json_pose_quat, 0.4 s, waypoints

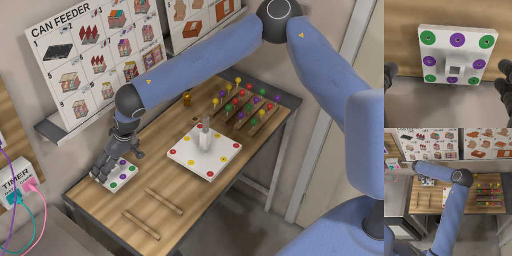R 735 311 91, 28 16 -95, -51 86 0, 144, tips 0 -84 177, 15 82 178, -15 83 178. Base. Camera -127 400 1091, 65 -27 -71, -38 -93 1
{"arm": {"position": [0.735, 0.311, 0.091], "rotation": [0.156, -0.260, 0.952, 0.041], "gripper": 0.144, "thumb": [0.000, -0.084, 0.177], "index": [0.015, 0.082, 0.178], "middle": [-0.015, 0.083, 0.178]}, "base": [0.000, 0.000, 0.000]}

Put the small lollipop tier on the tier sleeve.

{"arm": {"position": [0.738, 0.327, 0.082], "rotation": [0.157, -0.260, 0.952, 0.042], "index": [0.015, 0.082, 0.179], "middle": [-0.015, 0.082, 0.178]}}
